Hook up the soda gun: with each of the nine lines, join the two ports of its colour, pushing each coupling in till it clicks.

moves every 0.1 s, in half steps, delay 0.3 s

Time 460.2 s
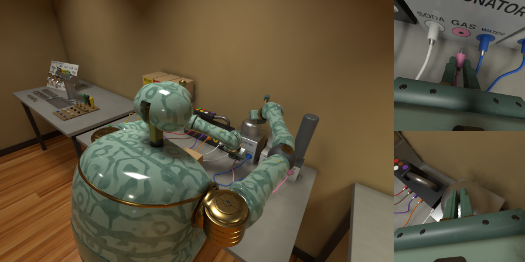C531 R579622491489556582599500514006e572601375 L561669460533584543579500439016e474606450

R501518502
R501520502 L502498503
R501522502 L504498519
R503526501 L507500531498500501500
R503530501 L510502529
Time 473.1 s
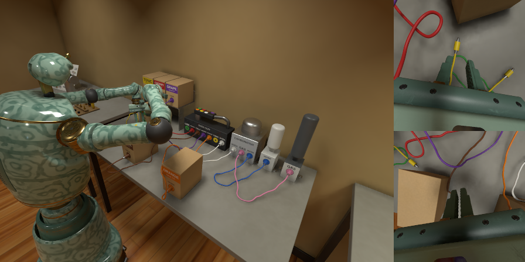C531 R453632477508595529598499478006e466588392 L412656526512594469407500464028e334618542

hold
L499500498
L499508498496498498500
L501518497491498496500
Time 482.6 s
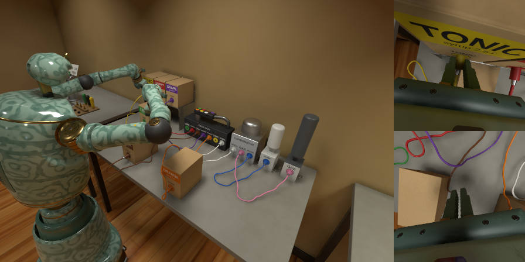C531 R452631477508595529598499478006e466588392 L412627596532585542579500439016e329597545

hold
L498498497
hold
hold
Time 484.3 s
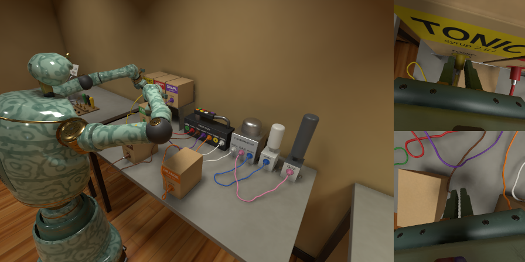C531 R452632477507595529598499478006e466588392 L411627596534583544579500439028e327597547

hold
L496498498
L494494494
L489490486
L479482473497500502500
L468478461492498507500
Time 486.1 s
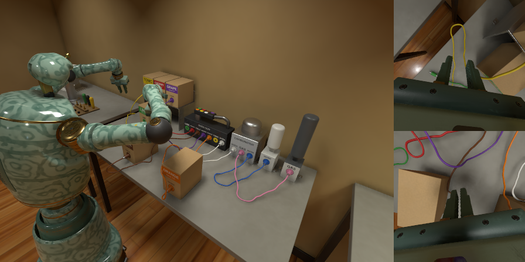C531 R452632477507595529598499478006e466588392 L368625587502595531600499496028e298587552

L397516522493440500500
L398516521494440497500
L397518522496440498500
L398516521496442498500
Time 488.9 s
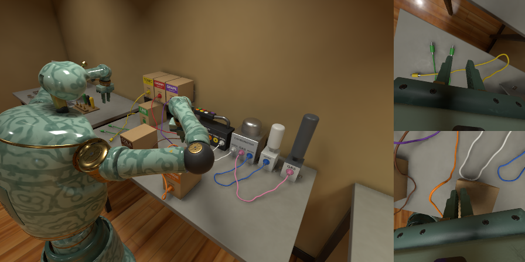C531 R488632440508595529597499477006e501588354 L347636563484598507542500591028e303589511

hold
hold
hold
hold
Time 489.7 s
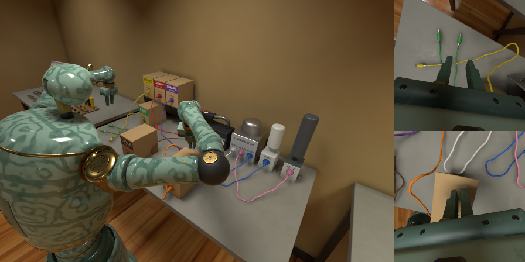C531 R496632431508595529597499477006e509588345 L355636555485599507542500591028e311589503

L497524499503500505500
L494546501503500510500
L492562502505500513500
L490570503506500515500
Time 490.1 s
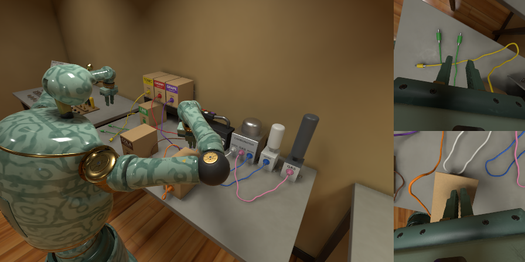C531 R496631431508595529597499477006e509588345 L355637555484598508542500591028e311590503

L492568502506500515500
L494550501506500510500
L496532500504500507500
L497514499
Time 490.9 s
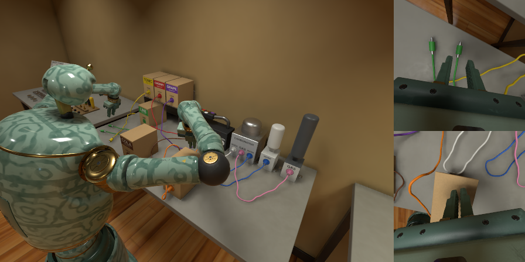C531 R496631431508595529597499477006e509588345 L353658556469594514541500591028e313597505

L502536499505498513500
L500550500506498515500
L493556504507498512500
L485556506505498509500
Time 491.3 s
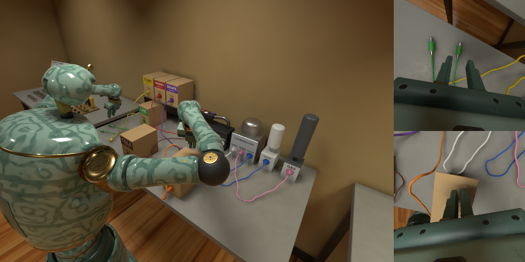C531 R496631431508595529597499477006e509588345 L353660556467593515540500591028e314597505

L481550507503500505500
L481544507
L482532506
L486524504
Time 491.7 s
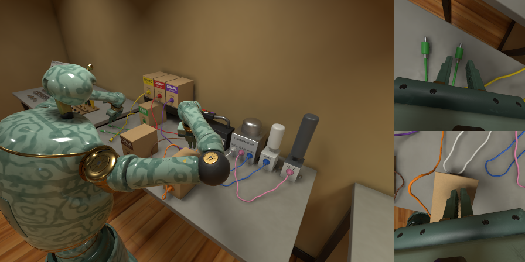C531 R496632431508595529597499477006e509588345 L352672557458589518539500592028e319602507

L490516503
L494510501
L497504499
hold
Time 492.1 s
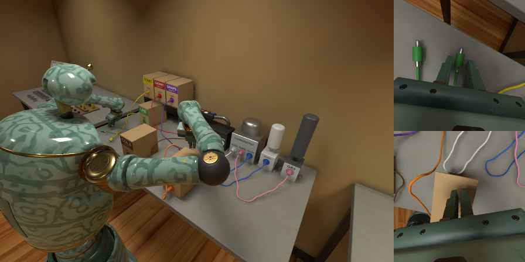C531 R496631431508595529597499477006e509588345 L348680559457588518539500592028e319606507

hold
L500498500500500500472
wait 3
L499500498
hold
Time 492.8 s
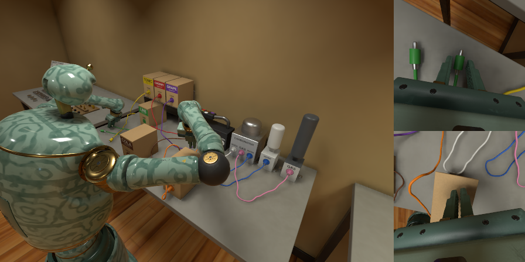C531 R496632431508595529597499477006e509588345 L347681559457588518539500592028e319607507

hold
hold
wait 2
L505498497
L512494493
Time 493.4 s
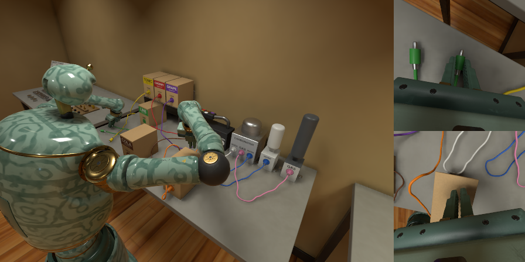C531 R496632431508595529597499477006e509588345 L347681559457588519539499592016e319607507

L523486488499500498500
L535480484498500497500
L543466482497500495500
L547452481495500491500
L545438482493500488500
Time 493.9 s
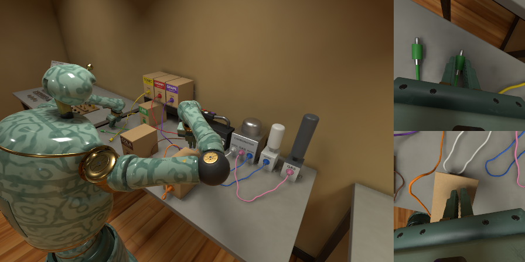C531 R496632431508595529597499477006e509588345 L350680558457589518539500592016e320606507

L541428483495500487500
L531430486
L520438491500498500500e514464501
L510454497501500506500e519464500
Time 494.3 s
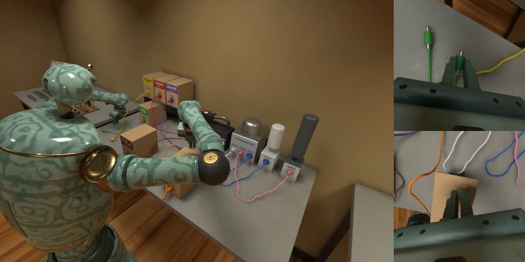C531 R496632431508595529597499477006e509588345 L360670554463592515539500592016e322601508

L502470499502500508500e516472500
L500484500
hold
hold
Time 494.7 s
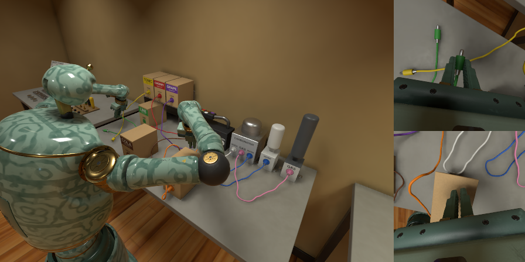C531 R496632431508595529597499477006e509588345 L365657552464592515539500592016e323594507

hold
hold
L501498497500510500500
L505498497500522500500
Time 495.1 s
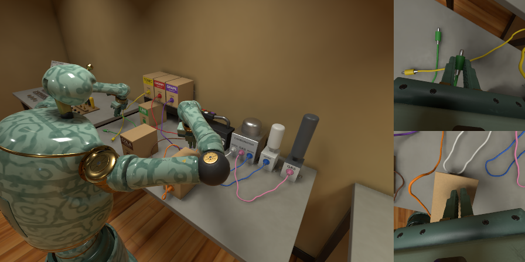C531 R496632431508595529597499477006e509588345 L365655552462591515539500592016e325592507

L511498496499538498500
L517498493498552497500
L517498490498560497500
L520498491496564498500
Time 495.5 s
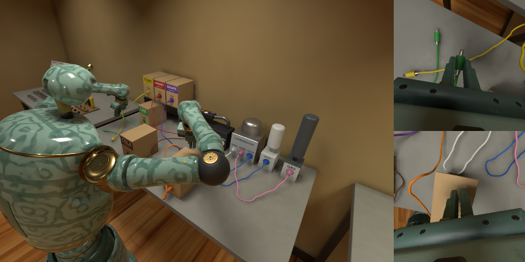C531 R496631431508595529597499477006e509588345 L365655552464591519546500589016e323592507

L522498489497566499500
L522498489499566498500
L524500490500568496500
L525502492502566492500
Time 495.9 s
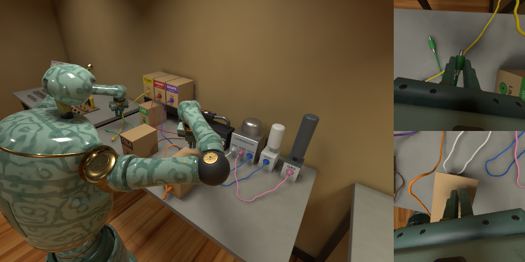C531 R496631431508595529597499477006e509588345 L369655550476592531580500560016e316595506

L525504492505566488500
L526506494505566485500
L526506494504566484500
L526506494504564484500
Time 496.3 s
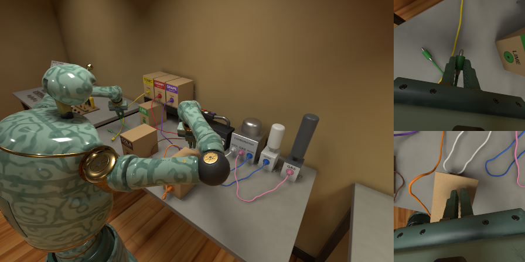C531 R496631431508595529597499477006e509588345 L375655548497592539599498514016e309599503

L525506492501562483500
L523504491498556485500
L517502493498542489500
L510502494500526493500
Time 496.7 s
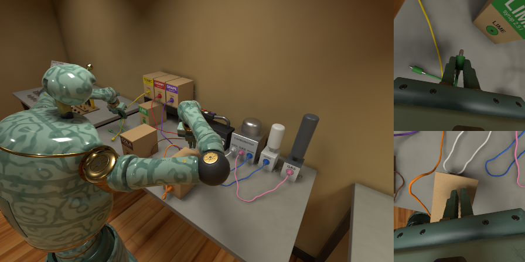C531 R496631431508595529597499477006e509588345 L381656547526589537593487465016e300603499

L504500495500514496500
L501500497
hold
hold
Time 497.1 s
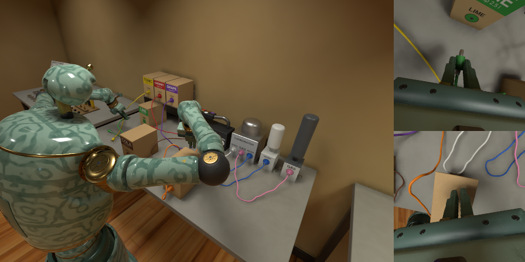C531 R496632431508595529597499477006e509588345 L385657545544586525576480438016e297605498

hold
hold
hold
L501500497 B500501500
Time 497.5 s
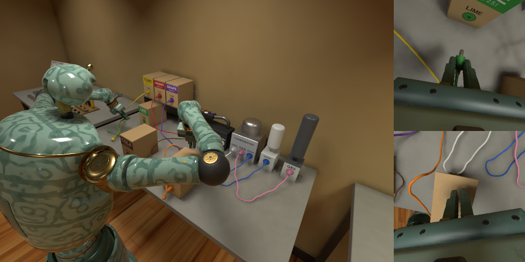C531 R496632431508595529597499477006e509588345 L385657545545586524574479436016e297605498

L504500495 B500503500
L505498492e504492502 B501504500
L505498492 B501505500
L508498490 B501506500
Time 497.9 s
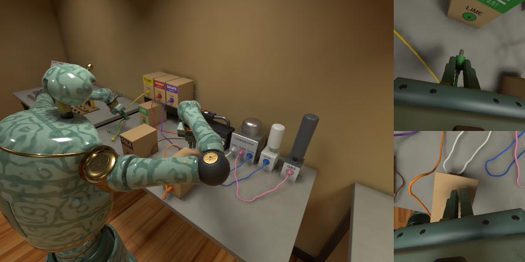C531 R496632431508595529597499477006e509588346 L385657545545586524574479436016e297605498

L509500488 B501507500
L510500489 B501507500
L513498487 B501508500
L514498485 B501510500
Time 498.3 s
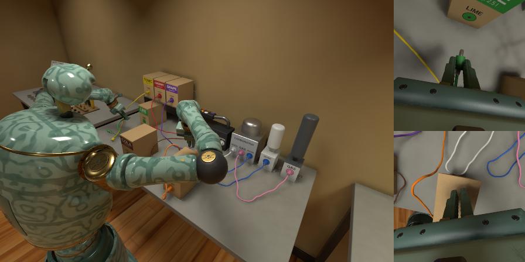C531 R495632433508595529597499477006e508588347 L385657545545586524574479436016e296604500

L513498483 B502511500
L513500483 B502511500
L518500483 B502511500
L518498480 B502513500
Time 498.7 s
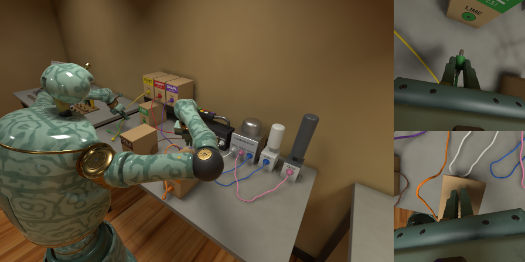C531 R492632436508595529597499477006e505588350 L385657545545586524574479436016e295604503

L518498480 B502514501
L518500480 B502514501
L519500477 B502514500
L522498475 B502515500
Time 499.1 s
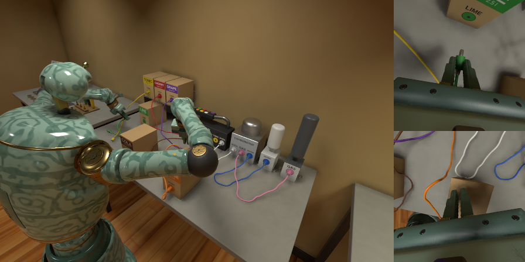C531 R488632439508595529597499477006e502588354 L385657545545586524574479436016e293604508

L522498475 B502516500
L522498478 B502516500
L522498475 B503516500
L524498474 B503516500
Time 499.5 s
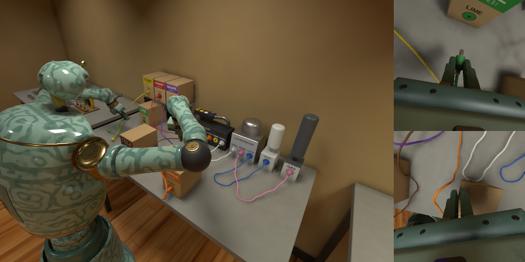C531 R484632444508595529597499477006e497588358 L385657544544586524574479436016e291604514

L523500477 B503516500
L522500475 B502517500
L521498473 B502517501
L523498472e521492508 B502517501
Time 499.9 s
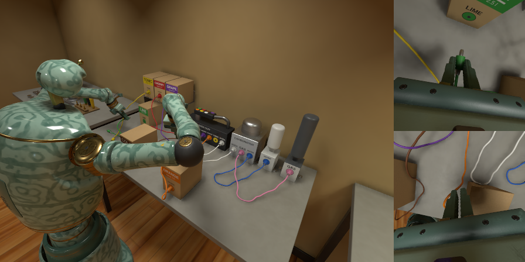C531 R479632450508595529597499477006e492588364 L385657545544586524574479436016e289604521

L523498477 B503516500
L525498476 B503516500
L522500475 B503516500
L521500476 B502516500
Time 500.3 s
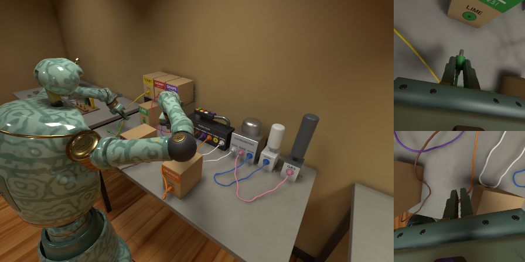C531 R473631455508595529597499478006e487588369 L384657545544586524574479437016e288603528

L521498476 B502516500
L521498476 B502515500
L520498479 B502514500
L520500479 B502514500
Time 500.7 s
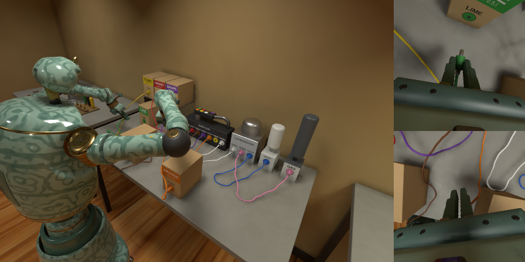C531 R468632461508596529597499478006e482588375 L385657545544586524574479436016e289603535

L518498480 B502514500
L517498481 B502513500
L517498481 B502512501
L517500481 B502511501
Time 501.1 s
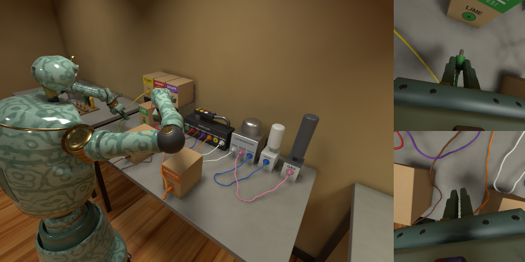C531 R464632465508595529597499478006e477588379 L385657545544586524574479436016e289603541

L513500483 B502510500
L512498486 B501510500
L511498487 B501509500
L509498488 B501508500
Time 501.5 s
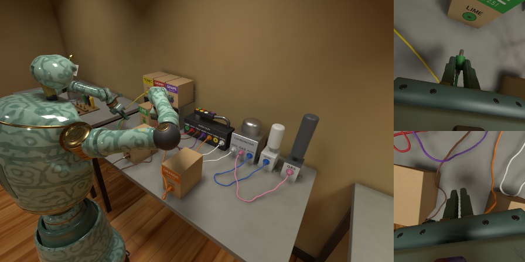C531 R460632469508595529598499478006e474588383 L385657545544586524574479437016e290602546

L510500489 B501507500
L508500490 B501506500
L505498492 B501504500
L504498495 B501503500
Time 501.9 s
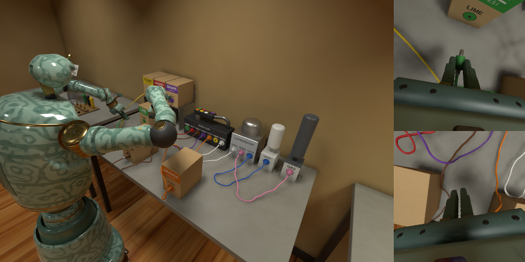C531 R457631472508595529597499478006e471588386 L384657545544586524574479437016e290602549

L504498495 B500503500
hold
hold
hold
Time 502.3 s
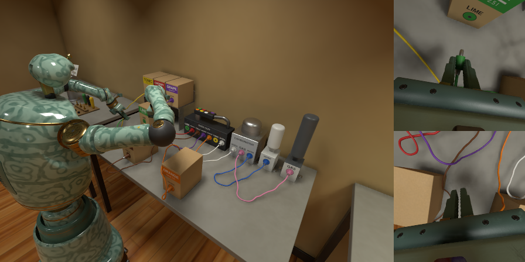C531 R456631474508595529597499478006e470588388 L384657545544586524574479437016e291602551

hold
hold
R494498510502498499500 L508502505499500494500
R489500525504496500500 L518508510497500488500
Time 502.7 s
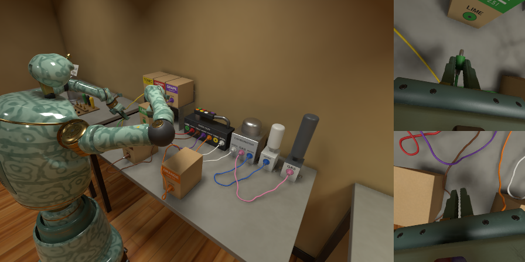C531 R455632474508595529597499478006e469588388 L384657545544586524574479437016e291602551

R481502546509492499500 L528518516497500483500
R473500565512490497500 L537528520496498481500
R467500582517488497500 L541536522498498485500
R461502595520484498500 L544540523498500489500
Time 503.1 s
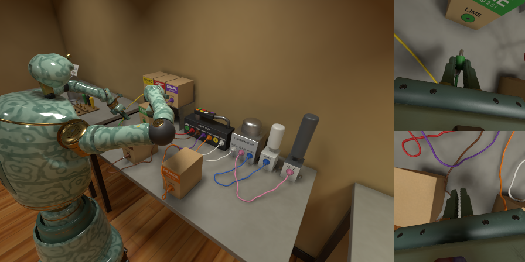C531 R454632476507595530598499479006e469588390 L386658546548585523574476437016e290604551

R460500601520484498500 L539538519
R458500602520484498500 L531532517501500497500
R458500602521482499500 L521522511
R458500602521482499500 L513512506
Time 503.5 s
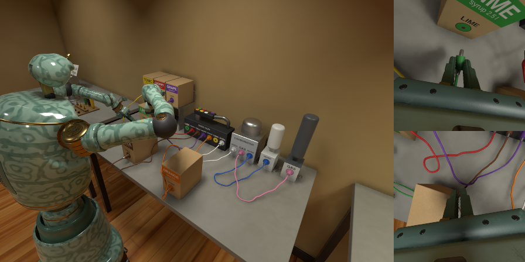C531 R448632494505591541599499488006e470588403 L395665551556580521571466438016e294611551

R457500600522484501500 L505504501
R456500598522484501500e480520565 L502502499
R455498601522484501500
R457498600522484501500
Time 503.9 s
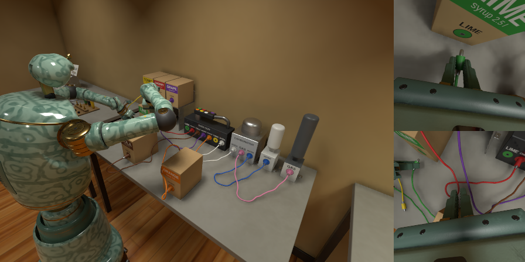C531 R439633516500584554600499501006e468591420 L400671554557579522571466438016e298615550

R457500600523484503500
R457500600521484504500
R455498601521484504500
R456498598521484504500
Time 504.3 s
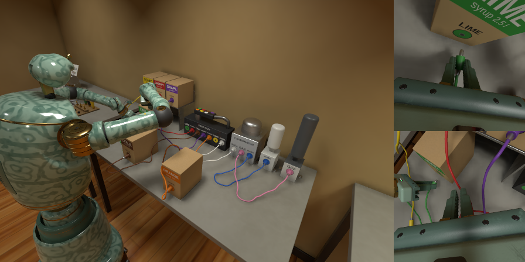C531 R429633538492576565599500513006e462596436 L401671554557579522571466438016e299615550

R460504589518484503500
R464510580516486504500 L499498498
R472516563512492505500
R480520544508496502500
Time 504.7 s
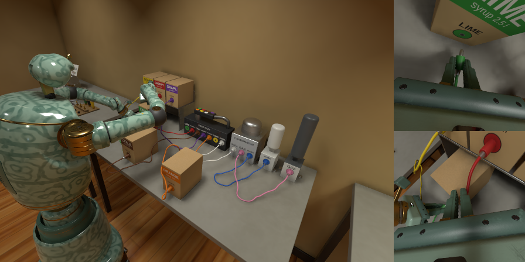C531 R420633560481565573597500525006e452604451 L401671554557579522571466438016e299615550

R491518524
R497516511
R498516504503500501500
R500516500
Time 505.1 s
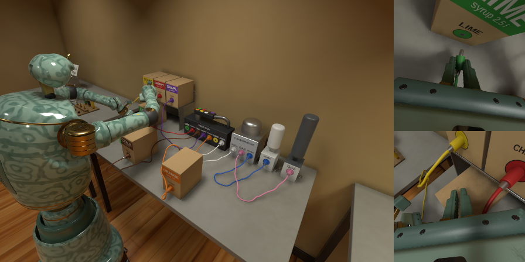C531 R413637574474558577595500532006e441611461 L401671554557579522571466438016e299615550

R502512499
R500508500
R499504498
hold
